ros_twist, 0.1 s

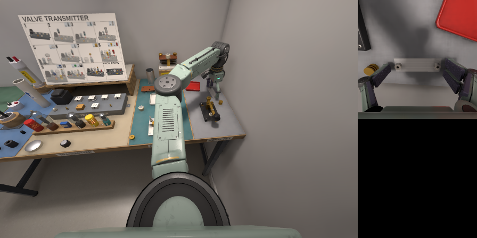R 858 -227 12, 1 -9 -100, 99 17 0, 116. Base. Camera 233 -1 483, 64 -1 -76, -1 -100 0

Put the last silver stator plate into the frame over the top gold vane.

twist: {linear: {x: -0.001, y: -0.002, z: 0.004}, angular: {x: 0.00, y: 0.00, z: 0.00}}
gripper: {position: 0.085}
cmd_vel: {linear: {x: 0.000, y: 0.000}, angular: {z: 0.00}}
